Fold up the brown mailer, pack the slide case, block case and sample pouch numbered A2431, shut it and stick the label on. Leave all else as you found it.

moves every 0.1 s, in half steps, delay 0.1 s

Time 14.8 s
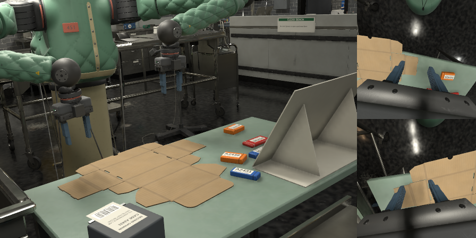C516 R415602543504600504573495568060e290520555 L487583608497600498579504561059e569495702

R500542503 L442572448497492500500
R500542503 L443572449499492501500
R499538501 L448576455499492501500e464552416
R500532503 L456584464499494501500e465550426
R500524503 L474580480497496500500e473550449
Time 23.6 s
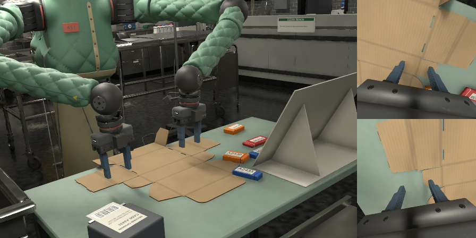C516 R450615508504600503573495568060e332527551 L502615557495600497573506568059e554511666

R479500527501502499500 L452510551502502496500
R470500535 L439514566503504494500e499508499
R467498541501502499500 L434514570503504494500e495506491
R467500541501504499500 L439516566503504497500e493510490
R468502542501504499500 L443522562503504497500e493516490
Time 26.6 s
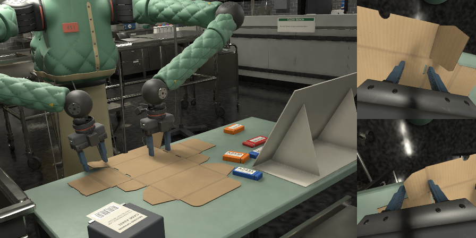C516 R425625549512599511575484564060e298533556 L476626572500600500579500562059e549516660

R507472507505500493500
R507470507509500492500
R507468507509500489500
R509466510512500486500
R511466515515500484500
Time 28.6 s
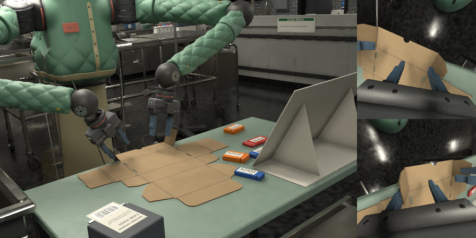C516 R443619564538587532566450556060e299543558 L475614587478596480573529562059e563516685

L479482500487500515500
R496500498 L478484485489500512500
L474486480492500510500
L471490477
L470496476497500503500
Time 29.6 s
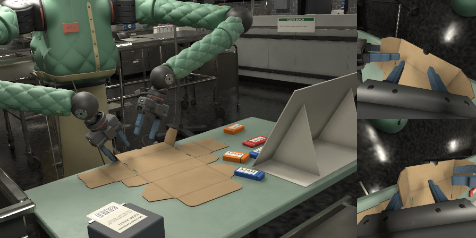C516 R443621564538587532566450556060e299544558 L461614580464588469567547558059e562522685

L489524494
L496524498499500501500
R499492501499500501500 L497520500
R492472494490500509500 L497510500
R482452486482500519500
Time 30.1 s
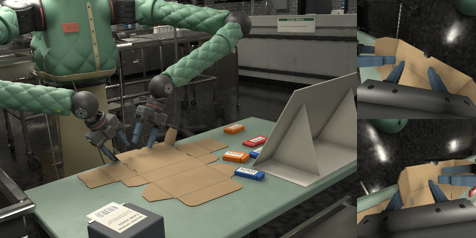C516 R443620564537587532566451556060e299543558 L460620578463587467566550557059e560527683

R469454474477500526500
R462470461476500527500 L498498504
R478486437479500524500e542458484
R503498417482500522500
R525502405486500518500
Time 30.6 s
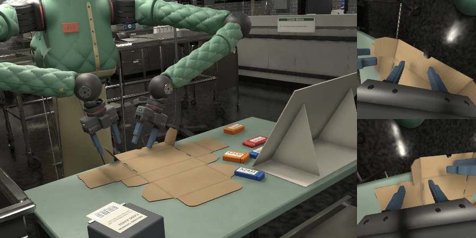C516 R436612554518597515574477563060e303530554 L459621578463587467566550557059e560527683

R539504408491500511500
R547502409493500507500e584502494
R548502410494500505500e587502497
R548500410494500505500e592508500
R545502416493500504500e589510503
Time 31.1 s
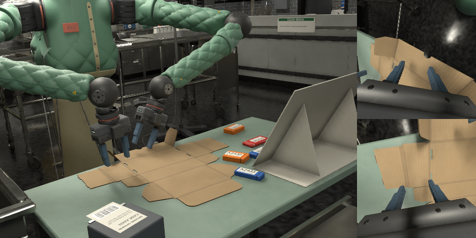C516 R447614526506600507576491564060e322527551 L460621578463587467566550557059e560527683

R540502426494498503500e588508504
R531502442 L497492503501500499500
R516500470497500500500 L505470509509500489500
L513450518517500480500
L526454525521500476500e496446471
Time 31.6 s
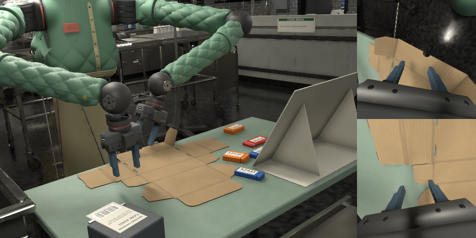C516 R456615511504600504576495565060e337527552 L460619579465589470567546558059e560525682

R496496501 L542470532524500473500e494450473
L566488513523500474500e493460474
L584498489519500480500
L591502463515500484500
L586504452511500488500
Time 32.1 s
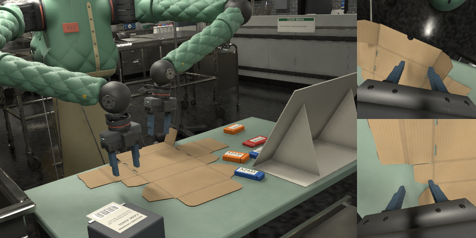C516 R456615511504600503576495565060e337527551 L477613581487599489575517564059e560512678

L585502445506500492500e485500468
L582502442505500493500e485500468
L582500442505500493500e483504467
L581500443503500494500e482508465
L568500450503500494500
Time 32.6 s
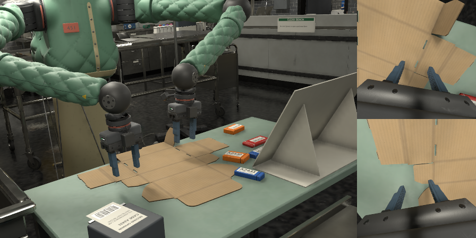C516 R455615511504600503576495565060e337527551 L501614565494600495576508565059e558510673

L551500461
L528498480
hold
L499496501
hold
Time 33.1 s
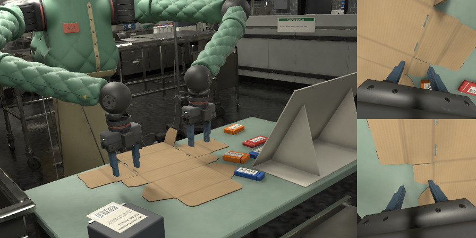C516 R456615511504600503576495565060e337527551 L510615558496600496576506565059e556511670

L497496500501500499500
hold
hold
hold
R496496501
L497496503
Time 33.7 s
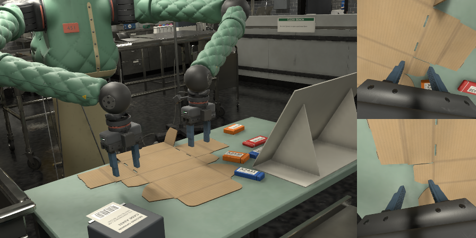C516 R456615511504600503576495565060e337527551 L510615558496600497576505565059e556511669

hold
hold
R503518524500514500500 L521518497500512500500
R506538543500526500500 L544538492500524500500
R507546537500520500500 L538544495500520500500
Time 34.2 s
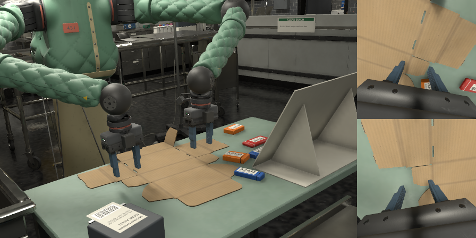C516 R456616512504600503579495562060e337528552 L512616557496600497578505562059e556512669

R503538519500510500500 L519540497500510500500
R498530510500504500500 L504530499499504499500e484526477
R497520506 L494518500e486516478
R507508507 L487506495
R514500512e539506505 L482500492500500500500
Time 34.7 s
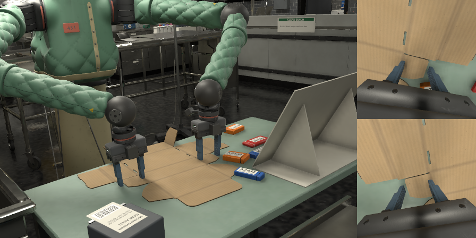C516 R457627518504600503584495553060e338534553 L517627556496600497584505554060e555517668

R514500512e532508506 L485498492
R508498506 L490496495
R507492507503500497500 L490492495497500503500
R507488507503500494500 L490486495495500507500
R505482509503500492500 L489480497494500508500
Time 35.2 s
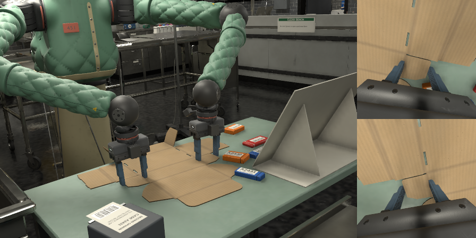C516 R459626519503600503585496553062e340533553 L516627555496600497584504554061e554517667

R505478509506500489500 L487478498494500508500
R505476509508498488500 L487476498491500511500
R505476509509498486500 L487476495491500514500
R509474510511500485500 L486472494491500514500
R512472511509500486500 L483472494491500514500
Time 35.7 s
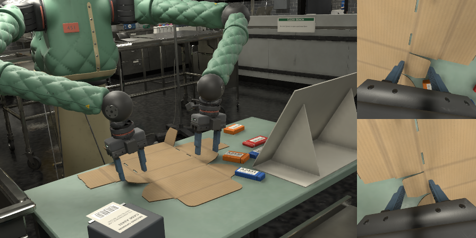C516 R459621519512599508584486553062e335533553 L516621555488599492583515554061e556517671

R512480511 L485480495
R508492509503498494500
hold
hold
hold
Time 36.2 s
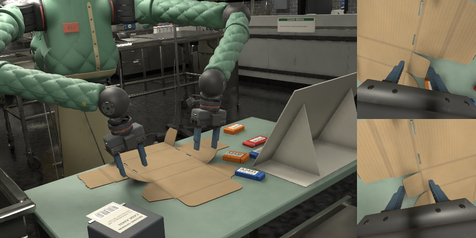C516 R460618519515598510583482552062e333534553 L515618554484598490583519553061e558517674

R508486509511500485500 L487486495489500515500
R511474509518500473500 L486474494483500526500e507528523
R514472512520500468500 L485472492479500530500e509532527
R514474512520500468500e488536508 L481472491479500530500
R515478513517498471500 L481476491482500527500
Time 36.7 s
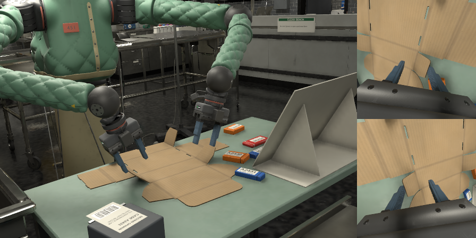C516 R462613520531593520579463549061e328537553 L513614553468593479578538550060e560520680

R515482513517500474500 L481482491483500526500
R518488514514500479500 L479488489488500519500
R520494517509500486500 L477492486492500512500
R526500520 L471498483
R527508521501500499500 L468508483499500501500
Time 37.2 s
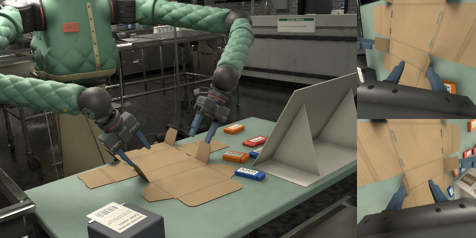C516 R465608523546584529571446545060e324543555 L509608551454584471571554546059e562525686

R531516523497500503500 L466516480500500497500
R531526523496498504500 L467524481503500494500
R529532523498498504500 L467532481503500494500e478512455
R526538520500500503500 L470538482503500497500e478516458
R526516517 L470516482e481514464
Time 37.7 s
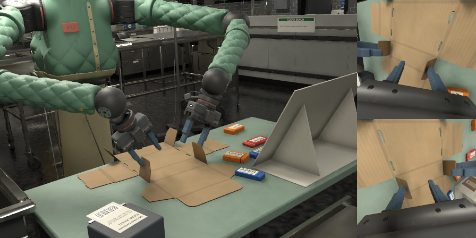C516 R473613527541587528574450546060e332543555 L502613546458587473573550547060e558526678

R520508522 L469508490
R510512520 L476512497
R506518513e531516510 L483518499
R503524506 L492522497
R501524501 L496524496
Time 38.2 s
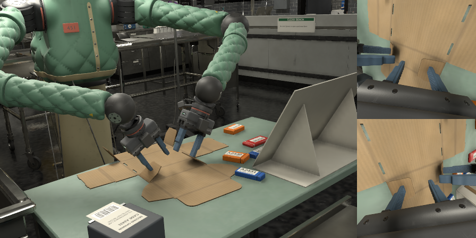C516 R478618531542587527573450546060e336545556 L497617543458586473573550547059e556528673

R499516499 L499516499
hold
hold
R497500503
hold
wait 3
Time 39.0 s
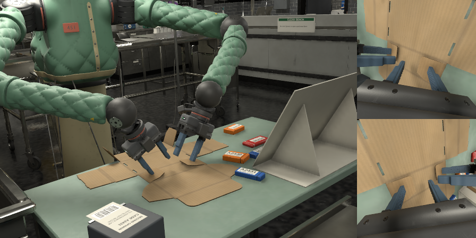C516 R478620531542587527573450546060e337547556 L497620542458586473573550547059e555530672

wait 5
R496496501499500501500 L500494503500500497500
R489474497492500512500 L507474507508500488500
R476452489485500522500 L516452515515500478500
R464450478482500527500 L530450524518500473500e493442469
R447468478482500527500 L538468539518500470500e495446477
R429482499485500522500e485462489 L527482562515500475500
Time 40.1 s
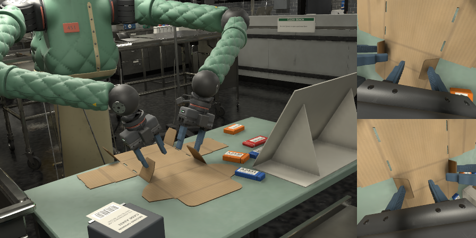C516 R475615529532593520578462549060e337537554 L500615544467592479578539550059e556520670

R412494525491500514500e457476491 L508494587511500485500
R411498548495500507500 L488500600
R418502564 L472502601
R424504571 L463506596
R428508576503500500500e440510506 L457506593e515506540
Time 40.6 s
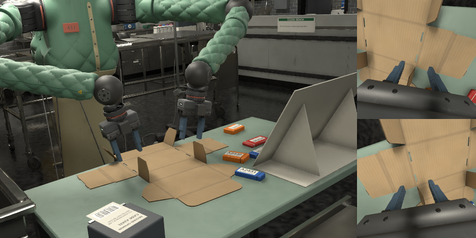C516 R453612536518598511583479552060e321530552 L502612567482598488582522553059e562512682

R432510580504500499500e442510507 L450508591500500503500e512504537
R439508579503500497500e449512509 L448506585e511508533
R450506570503498497500e459514508 L453508573500500503500e504512526
R462504559e471512507 L459506556e503512516
R480502532501500499500 L477502531e501510504
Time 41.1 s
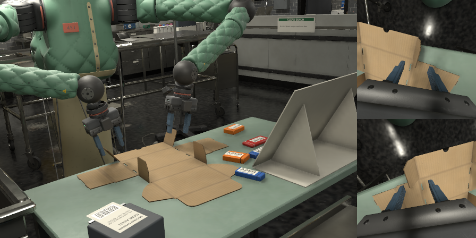C516 R437615557520597512582477552060e303531554 L491615591481597487582524553059e567513695

R492502510 Le498504491
hold
hold
R504494507508498490500 L486492496492502510500
R512488513512498481500 L475486490486502521500
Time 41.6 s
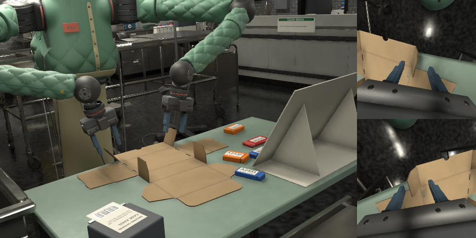C516 R435615561520597513582476552060e301532555 L488616594480597487582524553059e567513697

R519484518514500477500 L471484489485500525500
R526480520517500477500 L470482484483498523500
R530484521515500481500 L466484480488500519500
R534490523509500486500e520520501 L462488475491500514500
R535498527505500490500e531518499 L460498474494500508500
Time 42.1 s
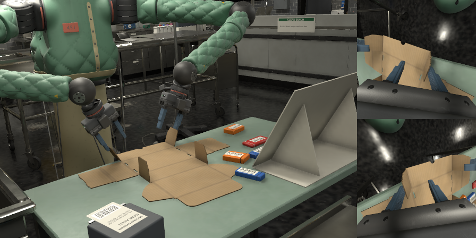C516 R441612565537589525575455548060e296538557 L481612591462589476575545548059e568518702

R534504526503500494500e534520499 L460506477497500506500
R530514524502500496500e537522499 L464512481
R524518521 L470516484e486514458
R515522513 L479520489e488514465
R508524509 L486522494e489516473
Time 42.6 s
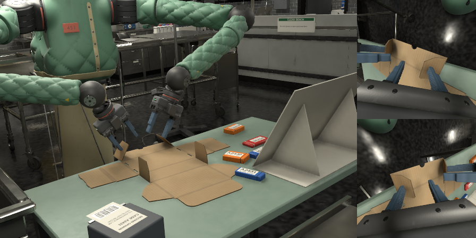C516 R449614570542587527573450547060e303541557 L472614585458587473573550547059e566521694

R503524506 L492524500
R500520503 L496522501
R499512501 L499514501
hold
hold
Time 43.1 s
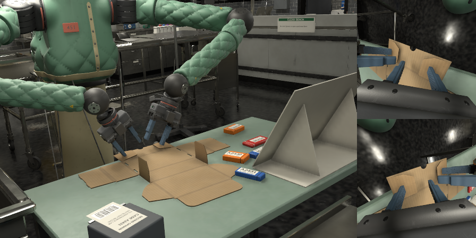C516 R452620572542587527573450547060e305544557 L470620584458587473573550547059e564524691

hold
hold
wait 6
R489474494494500511522 L507474507506500489500
R478452488485500522500 L519450515514500477500
R466450480480500526500 L534450526518500470500e497444473
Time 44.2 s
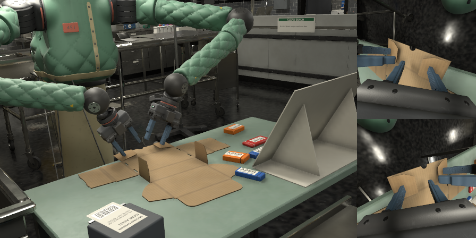C516 R451619571539588526574453547060e306543557 L471619584460588475574547548059e564522691

R456464475482500527500 L544464533520502468500e497446476
R453456472482498527500 L545452529516506472500
R455444471482492525500 L542438519511512476500
R468456483488482516500 L528454501501522486500
R485476495491472508500 L515478487493532495500
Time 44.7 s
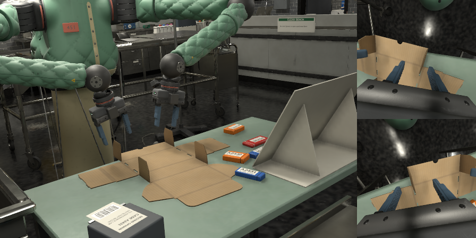C516 R441607564516598510581481555082e308526552 L482606590483598489585520549059e565508689

R494494500493468504500e520488495 L508494479492534500500
R499496501494466503500 L507494475490536501500
R499496501496466501500 L505494476487536501500e496504490
R497496503494466500500 L507494478487536501500e496504490
R496496504494466500500 L505492479489534502500e494506484
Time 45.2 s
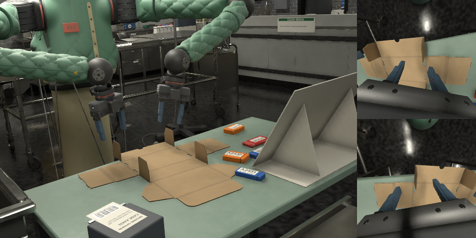C516 R439604564509599508562488577082e311521551 L486603585480597486596522517059e565507690

R496500504496466501500 L504494478490534501500
R499496501496466501500 L504494475487536501500
R499496501494468500500 L500496476487534501500
R497498503494466500500 L497500476486534499500
R497498503496466501500e517496498 L490500474485534498500
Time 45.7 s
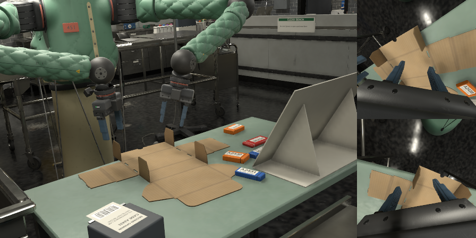C516 R439604564507600505535493593082e312520551 L487603578474595483596523483059e565508689

R497500503496466501500 L489502473485534498500
R497504503497466500500 L486502472486534496500
R497504503499466501500 L486504472483534496500e486516467
R497504503497468503500 L487504471483532496500
R498502504497466503500e520498498 L486502472485534498500
